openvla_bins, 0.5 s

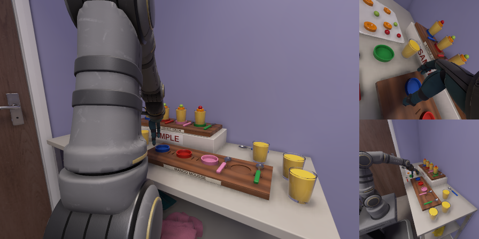R -94 75 652, 1 98 21, -1 -21 98, 73, tips 13 -4 105, 20 81 105, 6 82 105. Base. Camera 283, 0 -98 -21

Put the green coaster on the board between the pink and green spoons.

53 132 151 127 90 121 233 128 128 128 128 128 128 128 128 128 128 128 128
